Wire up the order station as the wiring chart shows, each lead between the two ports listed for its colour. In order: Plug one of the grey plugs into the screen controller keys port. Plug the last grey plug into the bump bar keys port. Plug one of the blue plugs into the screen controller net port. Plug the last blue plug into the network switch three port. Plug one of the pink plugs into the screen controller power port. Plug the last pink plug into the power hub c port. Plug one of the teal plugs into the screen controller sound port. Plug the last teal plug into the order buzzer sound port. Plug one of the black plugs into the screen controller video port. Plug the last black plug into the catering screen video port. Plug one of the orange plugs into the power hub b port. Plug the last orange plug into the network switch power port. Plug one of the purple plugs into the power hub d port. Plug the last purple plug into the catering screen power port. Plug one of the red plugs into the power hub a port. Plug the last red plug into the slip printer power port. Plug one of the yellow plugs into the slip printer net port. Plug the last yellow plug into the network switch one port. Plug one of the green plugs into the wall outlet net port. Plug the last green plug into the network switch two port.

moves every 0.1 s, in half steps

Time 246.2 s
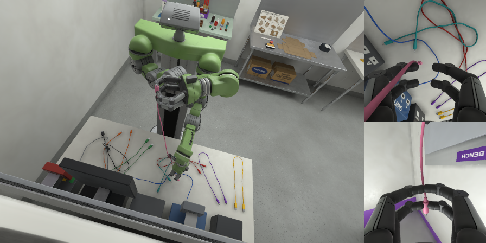C554 R494599346403510476524500403000t517494631i518504630m482511629r482490629e513634412 L533749336504600497561500579023t518519631i518480630m482480631r482519630e549715407

R426532516500520498500
R411520520500524500500
R401506521500528500500
R395502521500530500500
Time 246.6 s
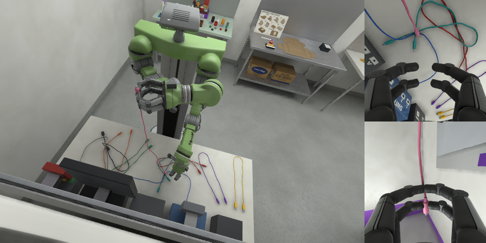C554 R477604349401510493507500400000t517494631i518504630m482511629r482490629e507646405 L533749336503600497561500579023t518519631i518480630m482480631r482519630e549715407

R395500521500532500500
R397500521500532500500
R397500521500532500500
R396506527498530498500
